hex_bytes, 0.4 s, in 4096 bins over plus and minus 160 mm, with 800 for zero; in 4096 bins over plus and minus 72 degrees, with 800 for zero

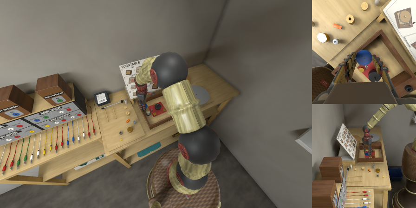R -97 771 557, 0 100 0, 21 0 98, 55. Base. Camera 899, 0 80 59, 100 0 0

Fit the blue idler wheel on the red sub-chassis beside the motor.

53585B8438067FD7BEA72800800800
